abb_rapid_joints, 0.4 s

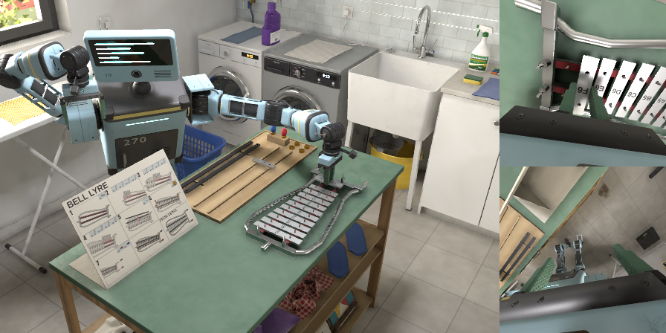R joints 14 140 55 102 -36 102 -131, 361 -238 385, 0 0 -100, 0 -100 0, 110. L joints 113 56 -71 44 -102 97 18, 567 616 62, 0 0 -100, 54 -84 0, 24. Torso joints 379. Base. Camera 2046 -290 1145, -80 31 -51, 36 93 0
T_ROB_R: MoveAbsJ [14.3,139.6,54.6,101.6,-35.7,102.1,-131.0], vmax, fine, tool0;
T_ROB_R: g_MoveTo 110.0;
T_ROB_L: MoveAbsJ [113.2,56.3,-71.2,43.6,-102.4,97.0,18.3], vmax, fine, tool0;
T_ROB_L: g_MoveTo 24.1;
Set_torso [379.1];
Set_base [0.0,0.0,0.0];

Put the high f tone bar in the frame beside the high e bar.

T_ROB_L: MoveAbsJ [112.9,56.6,-71.1,44.3,-102.3,96.8,18.8], vmax, fine, tool0;
T_ROB_L: g_MoveTo 0.1;
